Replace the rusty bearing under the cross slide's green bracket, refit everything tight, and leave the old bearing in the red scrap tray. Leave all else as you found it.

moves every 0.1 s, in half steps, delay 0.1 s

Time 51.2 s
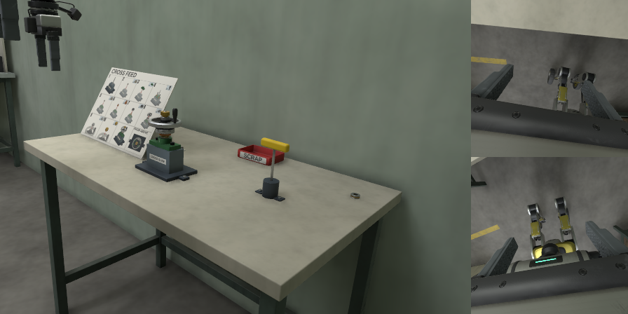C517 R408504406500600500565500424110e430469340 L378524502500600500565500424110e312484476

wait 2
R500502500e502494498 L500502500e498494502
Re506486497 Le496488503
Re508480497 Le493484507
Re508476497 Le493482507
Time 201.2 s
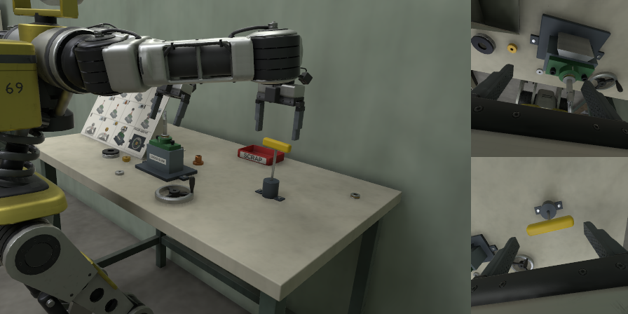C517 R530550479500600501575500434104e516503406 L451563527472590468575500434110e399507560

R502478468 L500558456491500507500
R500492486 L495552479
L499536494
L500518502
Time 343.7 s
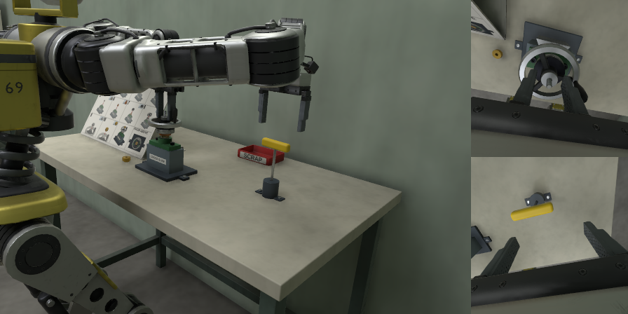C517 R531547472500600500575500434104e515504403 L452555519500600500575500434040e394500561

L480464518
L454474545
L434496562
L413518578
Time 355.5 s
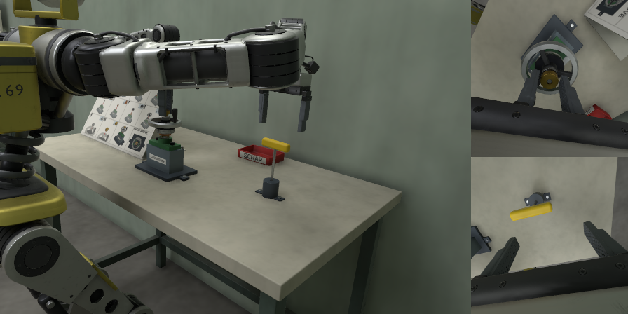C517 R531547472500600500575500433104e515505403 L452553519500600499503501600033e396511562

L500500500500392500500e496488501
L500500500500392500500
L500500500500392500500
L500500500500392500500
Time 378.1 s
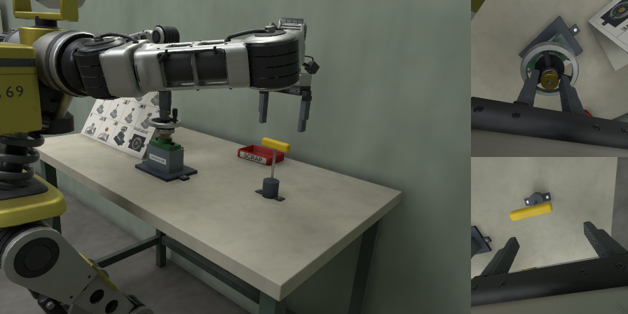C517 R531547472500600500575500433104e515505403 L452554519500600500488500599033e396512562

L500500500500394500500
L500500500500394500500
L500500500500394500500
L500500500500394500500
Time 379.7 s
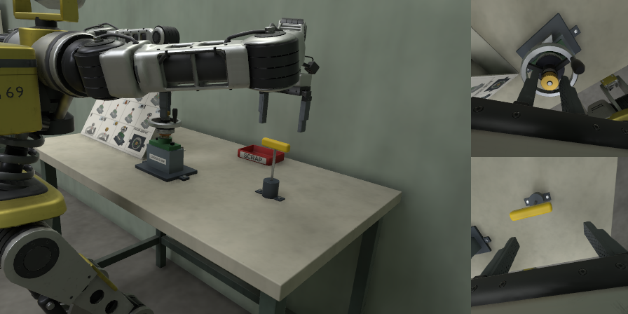C517 R531547472500600500575500433104e515506403 L452554519500600500503500400033e394504562

hold
L500502500500502500467
hold
L500500500
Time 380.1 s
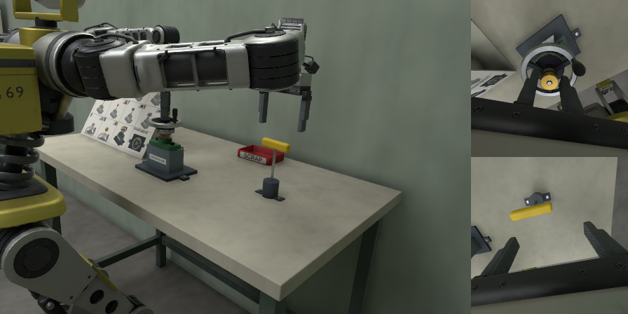C517 R531546472500600500575500433104e515506403 L452554519500600500504500400025e394504562

hold
hold
L500500500500528500500
L500500500500568500500
L500500500500594500500
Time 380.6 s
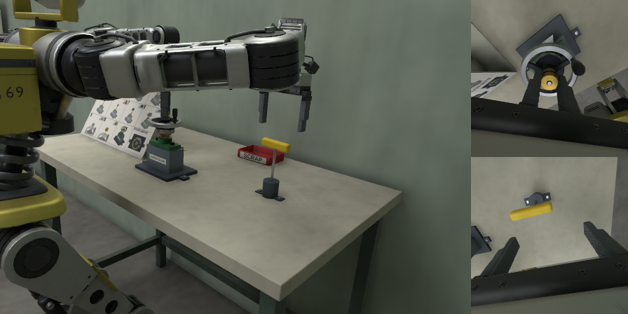C517 R531547472500600500575500434104e515506403 L452554519500600500488500401025e395505562

L500500500500602500500
L500500500500604500500
L500500500500604500500e502506500
L500500502500602498500
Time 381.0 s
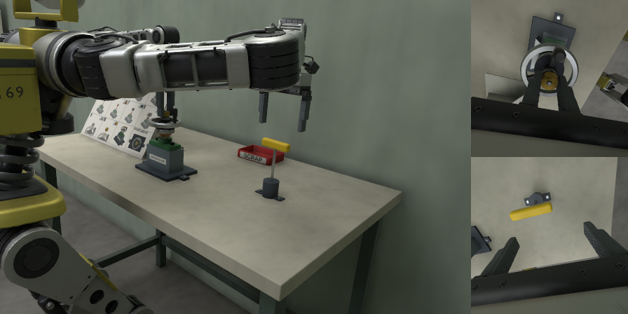C517 R531546472500600500575500434104e515505403 L452554519500600500422500437025e395508562

L500500502500602498500
L502500502502604500500
L502500502502604500500e502500498
L502500502500576498500
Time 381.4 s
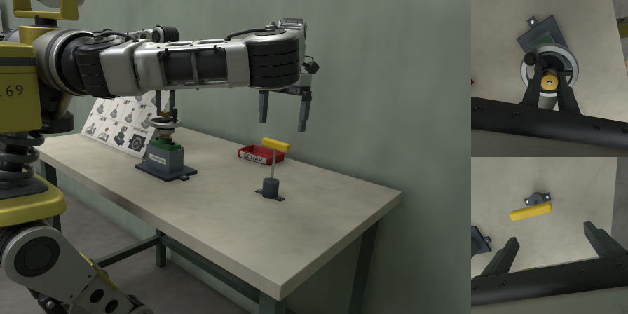C517 R531547472500600500575500433104e515505403 L452554519500600500400500510025e395509562

L502500502500534500500
hold
hold
L502500502500504498500
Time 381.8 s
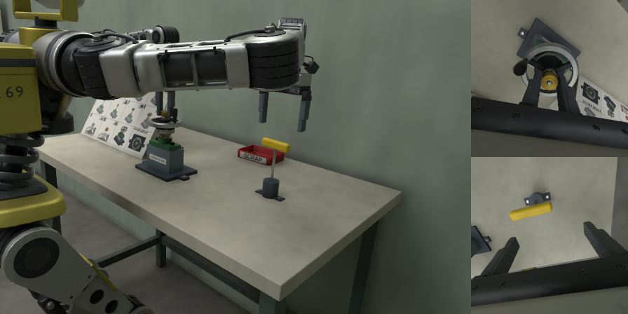C517 R531546472500600500575500433104e515506403 L452554519500600500406500534025e395509562

L502500502500536498500
L502500502502570500500
L502500500502586500500
L502500500500590498500
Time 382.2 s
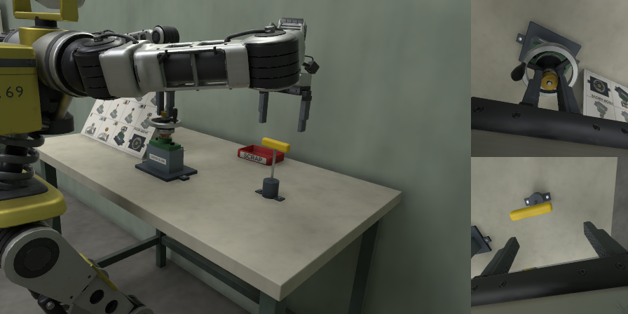C517 R531546472500600500575500433104e515506403 L452554519500600500423500564025e395511562

L502500500500592500500
L500500500500592500500e500500500
L500500500500592500500
L500500500500588500500
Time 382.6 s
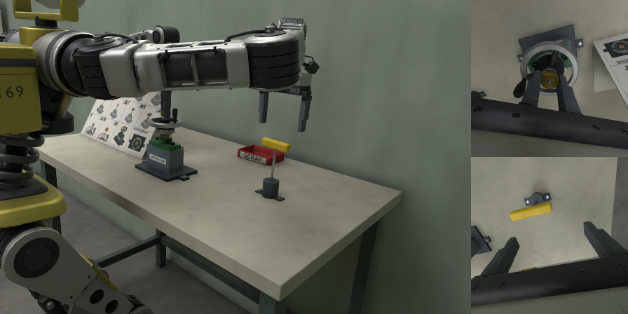C517 R531546472500600500575500434104e515505403 L452554519500600500479500598026e396511562

L500500500500554500500
L500500500500520500500
hold
hold
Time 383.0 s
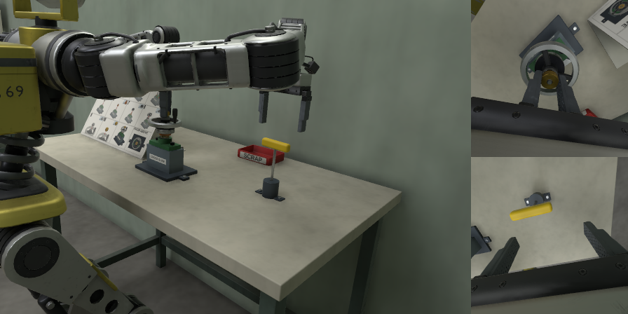C517 R531547472500600500575500434104e515505403 L452554519500600500512500599024e396512562

L500500500500502500514
hold
hold
hold
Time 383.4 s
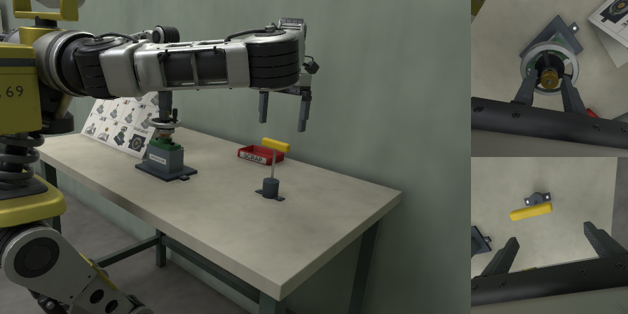C517 R531547472500600500575500433104e515505403 L452554519500600500512500599038e396512562

L500496500
L500480500
L498464502500498500500
L487456506500494500500e488458502
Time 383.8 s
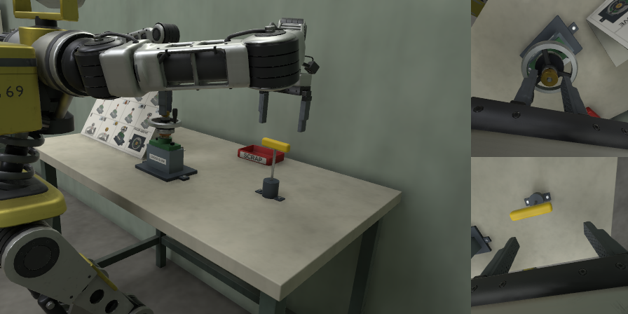C517 R531547472500600500575500433104e515505403 L452550519500600500512500599038e396510562

L470456512500490500500e468450510
L442466525500484500500e439464522
L417478538500478500500
L402486544500474500500
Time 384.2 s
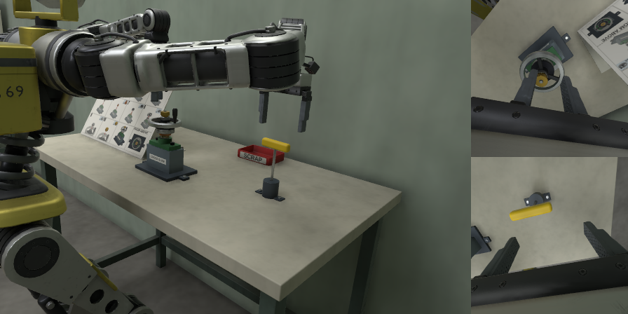C517 R531547472500600500575500433104e515506403 L440542524500600500500500600038e383502566

L400490544500472500500
L400494544500472502500
L399498546500474502500
L399500546500474502500e373508496
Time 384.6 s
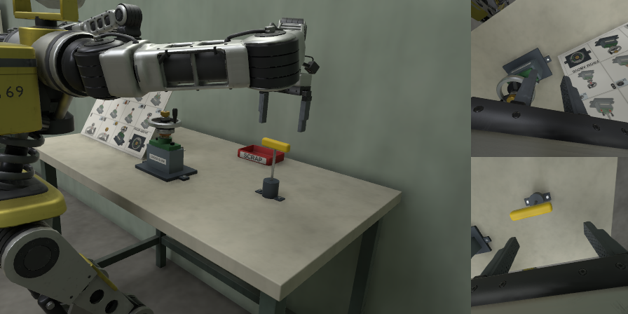C517 R531547472500600500575500433104e515505403 L418541534501600500480500598038e358505570

L400500544500474502500
L404500542500474502500
L412502541500476502500
L434502530500482502500
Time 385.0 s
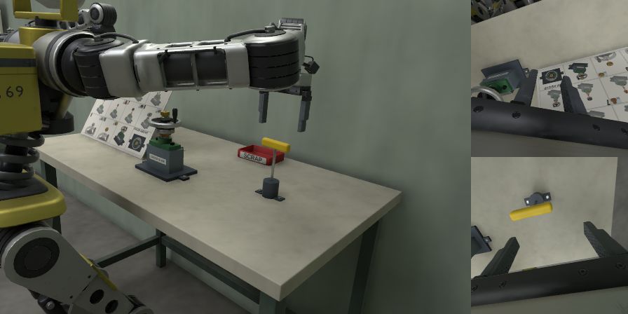C517 R531547472500600500575500433104e515505403 L397541543501600500462500592038e332508564

L459502519500488502500
L483500510
hold
L500500500
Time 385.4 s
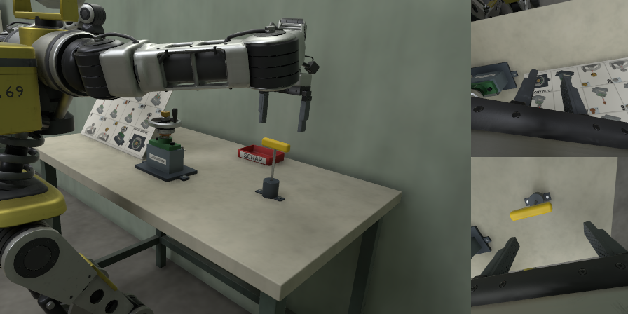C517 R531547472500600500575500433104e515505403 L392541545500600500457500590038e325509561

hold
hold
hold
hold
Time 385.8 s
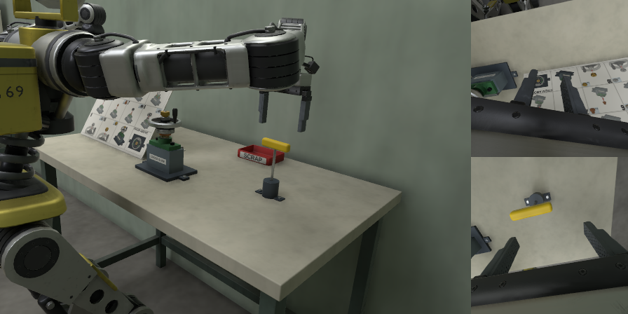C517 R531547472500600500575500433104e515505403 L392541545500600500457500590038e326509561

hold
hold
hold
hold
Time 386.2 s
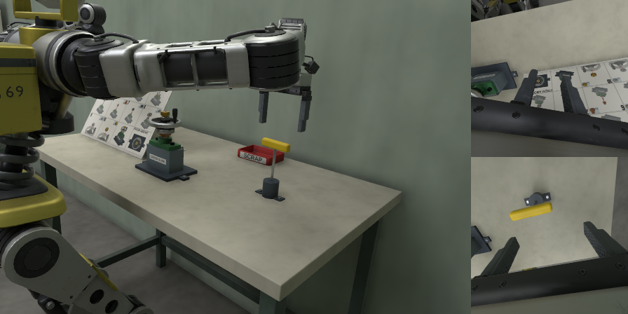C517 R531547472500600500575500433104e515505403 L392541545500600500457500590038e326509561

done
